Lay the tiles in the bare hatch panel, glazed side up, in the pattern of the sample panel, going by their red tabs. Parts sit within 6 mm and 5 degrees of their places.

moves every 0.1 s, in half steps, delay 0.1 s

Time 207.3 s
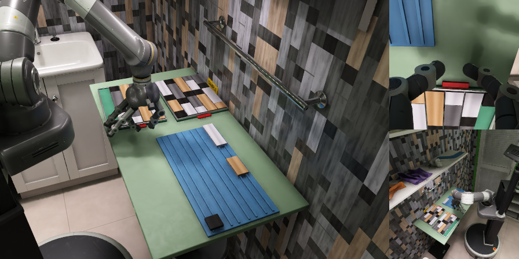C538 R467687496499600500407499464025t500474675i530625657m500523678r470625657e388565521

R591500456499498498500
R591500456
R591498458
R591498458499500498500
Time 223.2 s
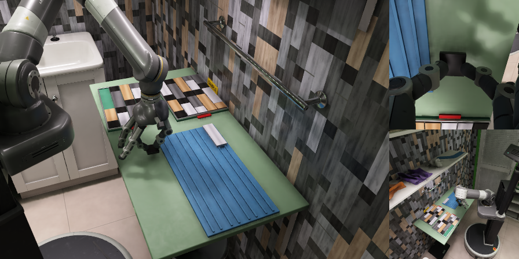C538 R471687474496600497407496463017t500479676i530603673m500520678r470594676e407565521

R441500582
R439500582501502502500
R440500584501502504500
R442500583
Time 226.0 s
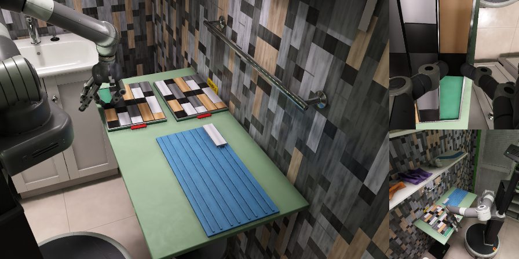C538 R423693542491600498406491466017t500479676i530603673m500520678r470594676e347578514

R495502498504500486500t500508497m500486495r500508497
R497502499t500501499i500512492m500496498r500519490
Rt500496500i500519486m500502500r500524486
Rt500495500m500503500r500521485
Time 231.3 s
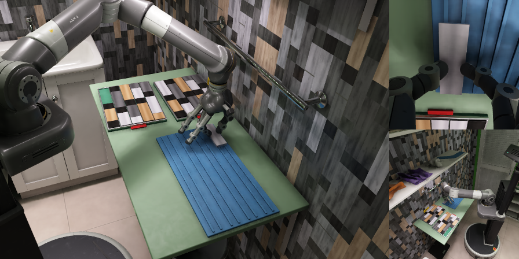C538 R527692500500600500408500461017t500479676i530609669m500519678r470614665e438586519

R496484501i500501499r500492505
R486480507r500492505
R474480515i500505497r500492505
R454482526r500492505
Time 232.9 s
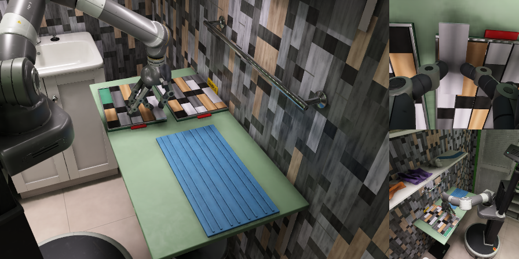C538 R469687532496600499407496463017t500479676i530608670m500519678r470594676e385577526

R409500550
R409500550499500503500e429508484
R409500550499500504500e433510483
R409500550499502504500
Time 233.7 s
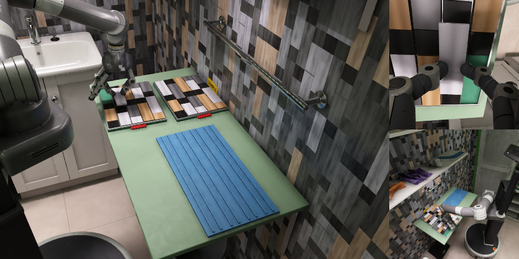C538 R429687555493600497407493465017t500479676i530608670m500519678r470594676e353580518

R435506537501500502500
R452504527
R470504517501500502500
R487502506
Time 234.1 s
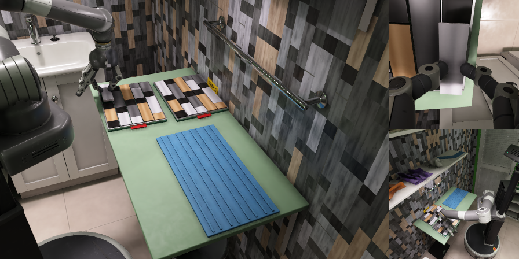C538 R416688562493600497406492466017t500479676i530608670m500519678r470594676e345582514

R496500501501500502500
hold
hold
R502508499
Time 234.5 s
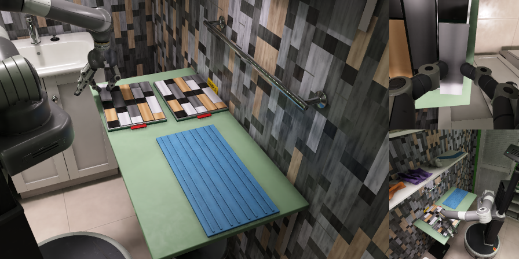C538 R415689563492600497406491466017t500479676i530608670m500519678r470594676e344582514

R502518499
R501514497
R501506497
R501504497
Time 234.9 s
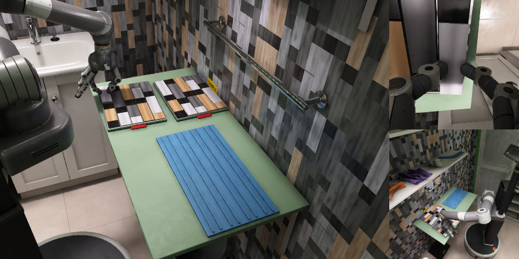C538 R415691562492600497406491466017t500479676i530608670m500519678r470594676e344584515

R502508499
R503506501
R503504501
R500506500504500492500
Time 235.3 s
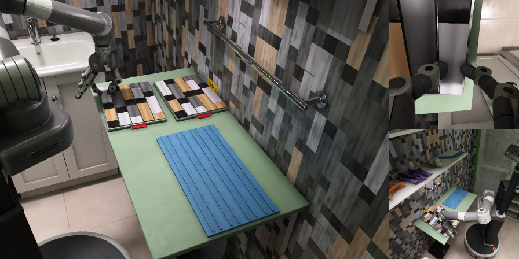C538 R415692562492600497406491466017t500479676i530608670m500519678r470594676e345584515

R497504499506500485500t500511496m500482493r500501500
R495502498504500488500t500507497i500504497m500486495r500508496
R499502498502500493500t500501499i500510493m500496498r500517491
Rt500496500i500509493m500503500r500522487
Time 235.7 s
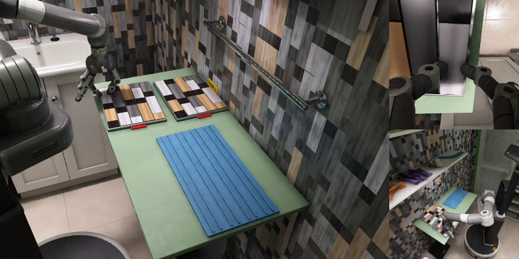C538 R415693562499600500406499466017t500479676i530609670m500520678r470598675e339587512

Rt500495500i500516487m500504500r500522486
R500500500r500515488
Rt500496501m500503500r500509492
Rt500502501i500505496m500495500
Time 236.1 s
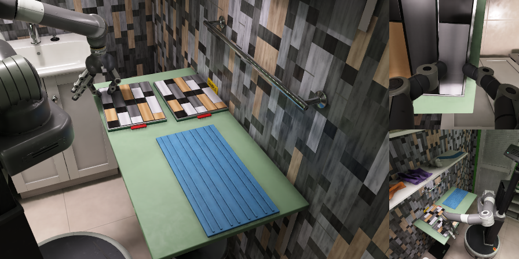C538 R415694562500600500406500466022t500477675i530622660m500523678r470621660e338587512

R502492499t500503501
R503484497t500504501
R511478490t500505500m500494500
R523474480t500505500m500494500
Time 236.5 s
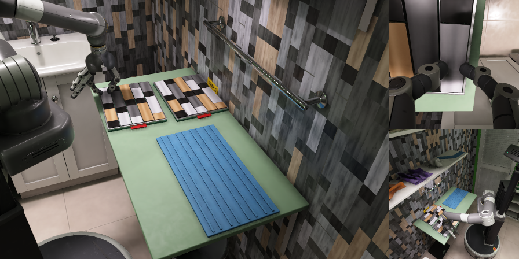C538 R415691562500600500406500466015t500480676i530624657m500518678r470624657e338586511

R540480463t500506500m500494500
R555486449t500505500m500494500e525482510
R568492439t500505500m500494500e533484516
R576498432500498500500t500506500m500494500e543482521
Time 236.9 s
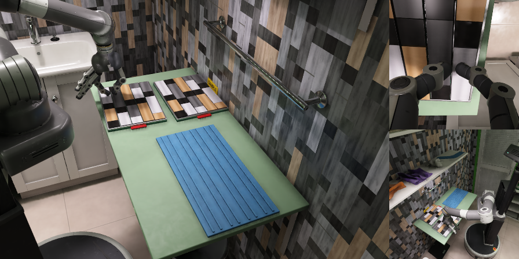C538 R425687553500600500406500466002t500486676i530625657m500511679r470624657e342581512

R579500428t500501499m500498499
R581500428t500505498i500498502m500493497r500498502
R579500428t500505498i500493506m500492497r500495504
R577500429t500504499m500494498r500494505
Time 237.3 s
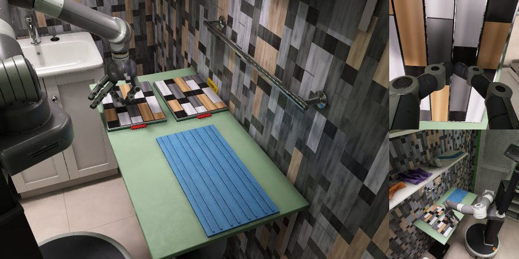C538 R443687537500600501406500465000t500488676i530624658m500508678r470624657e353577517

R579500428497498499500r500494505
R579498428i500496503r500495504
R580498430i500496503r500495504
R579500428500500500500i500496503r500495504
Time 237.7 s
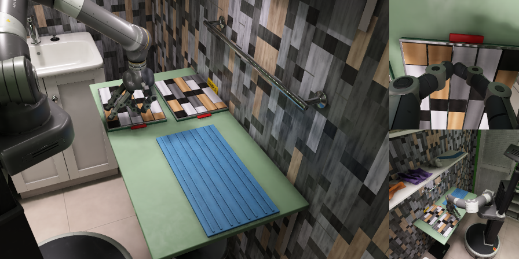C538 R460687521500600500407500464000t500488676i530617663m500508678r470617663e370574522

R579500428i500496503m500495498r500495504
R577500429t500503499r500496503e587502508
R577500429499498498500r500497502e588504504
R579500428m500496498e592502498
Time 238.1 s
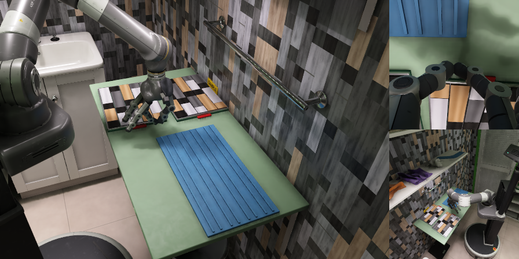C538 R478687505499600500407499463000t500488676i530613666m500508678r470612667e390573525

R580498430e595502493
R579500428t500502499e595504488
R577500429500498500500e593506483
R577500429
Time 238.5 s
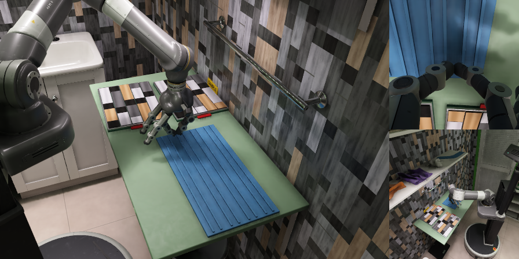C538 R495687489499600500407499462000t500488676i530613667m500508678r470611668e412573523

R579500428
R579500428499500498500
R577502429m500496498
R576504432
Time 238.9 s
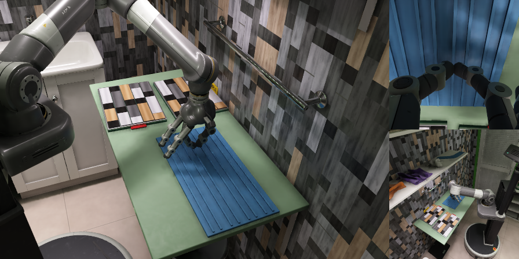C538 R513687473499600500408499461000t500488676i530613667m500508678r470611668e433575517

R570506438499498498500
R558508448
R540508463
R524506477
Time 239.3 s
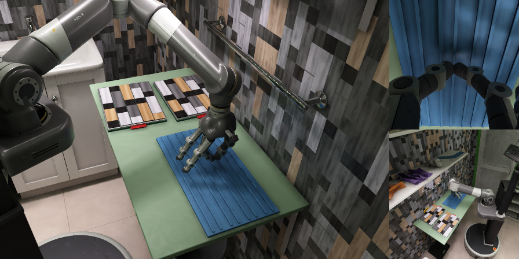C538 R527689460499600500408499460000t500488676i530613667m500508678r470611668e450578508

R511502490m500497498
hold
Rt500501499
hold
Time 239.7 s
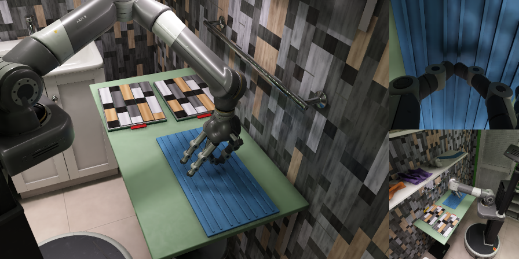C538 R530689458500600500408499461000t500488676i530613667m500509678r470611668e453580506

R498502501t500501499
R496514499502500499500
R493526498
R495524498
